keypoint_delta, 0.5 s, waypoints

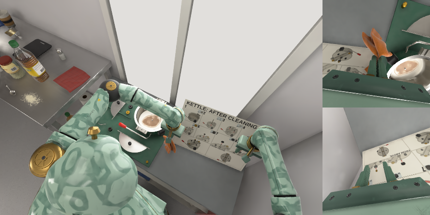R 412 790 238, 2 100 1, -87 1 49, 38. L 75 843 349, 1 100 0, -87 1 49, 3. Base. Camera 966, 2 85 53, 100 -2 0

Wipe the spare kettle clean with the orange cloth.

R500500500 L442436581502500498494500503
